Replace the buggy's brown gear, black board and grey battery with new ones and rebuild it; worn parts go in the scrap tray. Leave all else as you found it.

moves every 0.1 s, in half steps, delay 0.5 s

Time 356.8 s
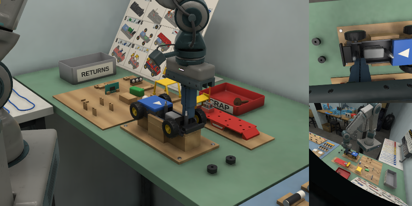C523 R517601476500600500437500578000e450486475

R557466560
R575488587
R580504602e554554567
R575514607
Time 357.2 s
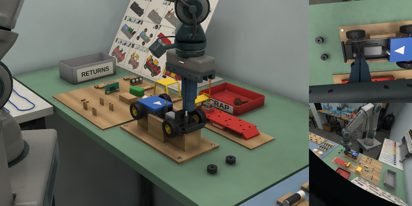C523 R517597476500600500437500578000e447484474

R570522613500498498500
R562528616
R555532620
R546536617502498500500
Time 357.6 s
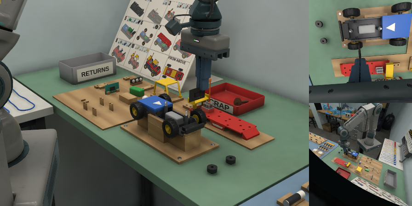C523 R528588487500600500437500578000e451488479

R539540611
R529540592
R517536562
R507526533
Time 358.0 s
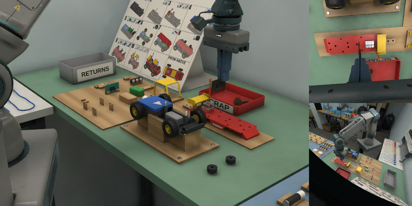C523 R543591511500600499437500578000e462502492

hold
hold
hold
hold
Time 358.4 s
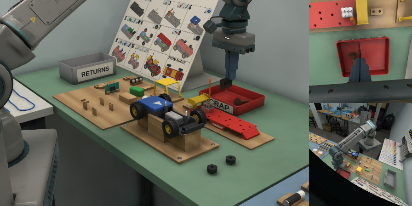C523 R550599534499600500436500577000e472520502

R495502507
R487508515
R480524520
R480538520
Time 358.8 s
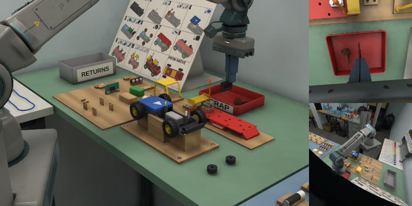C523 R551603539500600500436500577000e473524504

R488540513
R497530505
R500516500
R500508500
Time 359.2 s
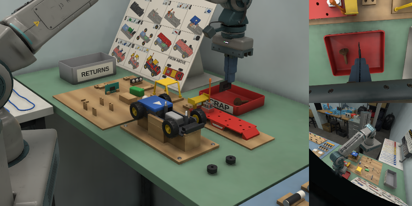C523 R550603540500600500436500577000e472524505

hold
hold
hold
R500500500500500500514
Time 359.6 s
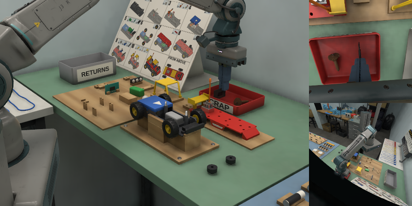C523 R547611543500600500436500577000e472526507

hold
hold
hold
R500490500
R500470500
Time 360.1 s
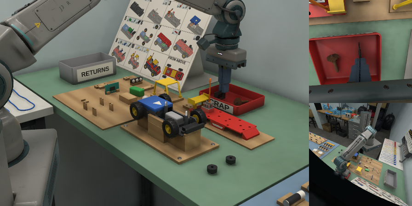C523 R547612543500600500436500577000e472526507

R486458503
R461458508
R425464515
R396472521e415432513
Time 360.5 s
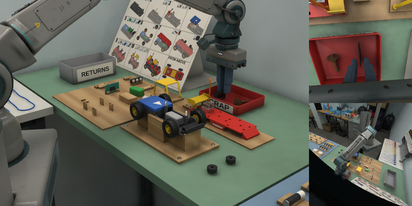C523 R548612543500600500436500577014e472526507

R375482525498502500500e405432513
R367490527e405438505
R369494526
R369498526
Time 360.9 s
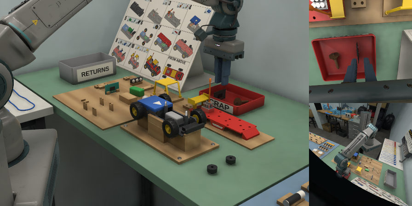C523 R544605544500600501436500577014e468521507

R367502527500502500500
R367506527
R371510526
R378516524
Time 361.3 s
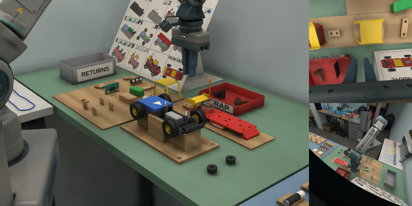C523 R523601548500600500437500578014e449506508

R400522520
R433526513
R467522507
R488512502
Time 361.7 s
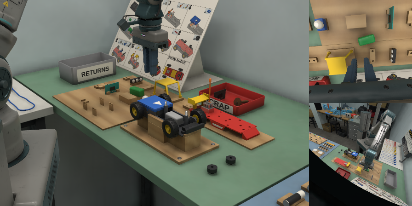C523 R491601554501600500438500578014e432497507

hold
hold
hold
R500508500500502500500
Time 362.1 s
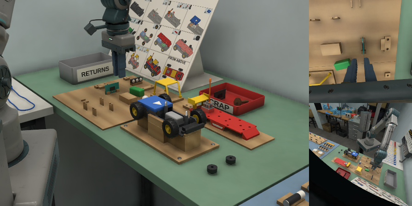C523 R470606558501600500438500578014e421495506

R498516500
R498522500
R500520500
R500512500
R500506500500500500486
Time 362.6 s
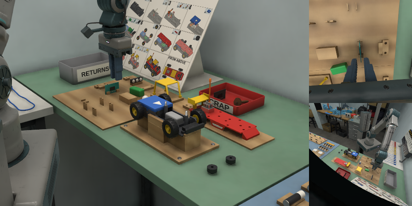C523 R468607558500600500438500578014e421495507

hold
hold
hold
hold
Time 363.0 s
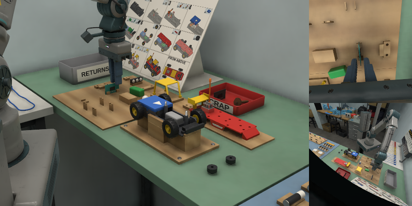C523 R468611559500600500438500579014e422497509

hold
R500496500
R500480500
R501464496
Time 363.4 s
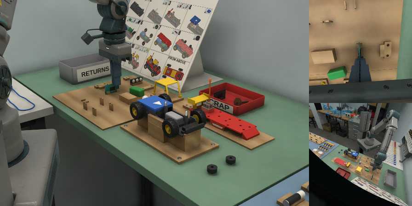C523 R468612559500600500438500579000e422497509

R514450477
R529444451
R544446426
R553454408
R560462400
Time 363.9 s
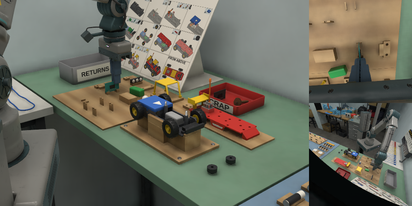C523 R468609559500600500438500579000e421496508

R561466396
R561472396
R561476396e516482458
R562478394
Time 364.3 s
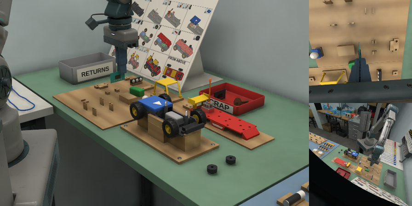C523 R475598547500600500438500579000e422490499

R562480394500498500500
R562484394
R562488394
R562492394498500500500
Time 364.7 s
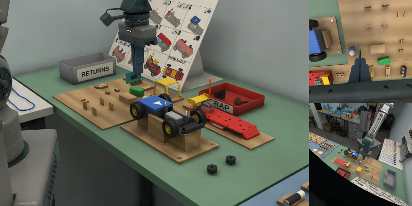C523 R488591525500600500438500579000e427483486

R562498394
R556512403
R549524419
R533532449
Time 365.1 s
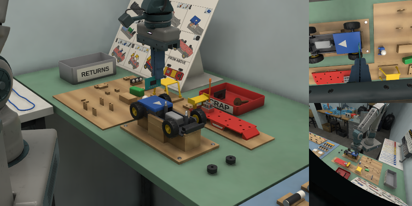C523 R500588505500600501438499578000e431481478

R514534477
R501522494
R500508498
hold
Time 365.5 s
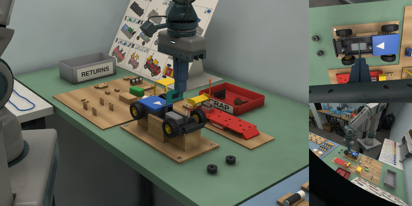C523 R514589481500600500438500578000e439482475

hold
R500508502505500493500
R498514500510500488500
R495510497
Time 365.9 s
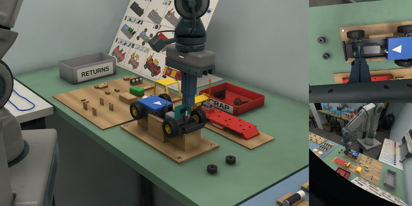C523 R517594476500600500438500578000e446484476

R495504497
R498504500
R500506500
R502508500497500505500
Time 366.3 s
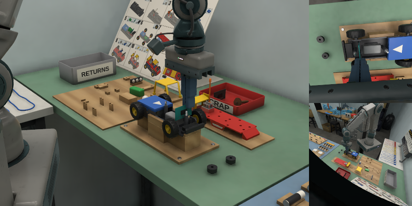C523 R517595476503600502438500578000e445484476

R502508502493500507500
hold
R500500502498500502500
R500500500
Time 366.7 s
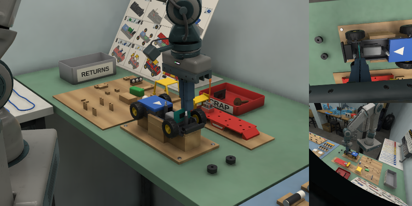C523 R517597475505600504438500578000e445483474

hold
R500502500
R500510500498500502500
R502520502
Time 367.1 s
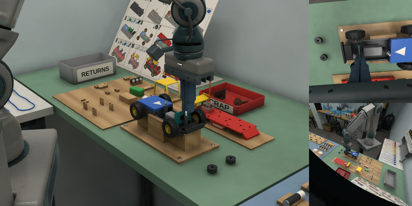C523 R517598476502600501438500578000e447485476

R502516502498500502500
R500508500500500500514
R500502500500500500500
hold
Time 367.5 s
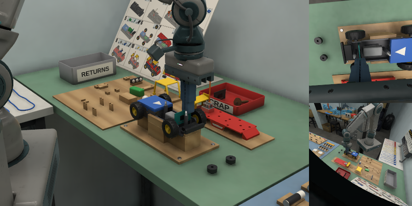C523 R517598476502600501438500578000e447485476

hold
R498498500
R498486500
R500472500500502500500
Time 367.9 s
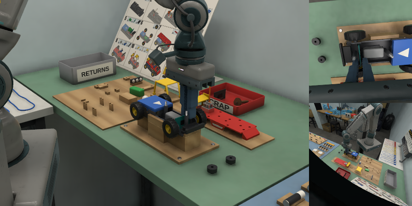C523 R517601476500600500438500578009e449487478

R502474508500516500500
R501484516500534500515
R501492524500558500500
R497492527500578500500e485510538
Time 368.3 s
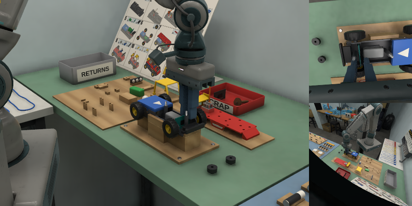C523 R517601476500600500438500578014e449487478

R489494527498590500500
R482496524498596500500
R477498507500598500500
R474504491500596500500
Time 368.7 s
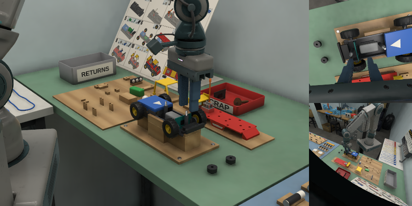C523 R517596478500600500452500588029e447486478

R476508482500590500500
R480510484500580500500
R487512486500558500500
R492514489500534500500
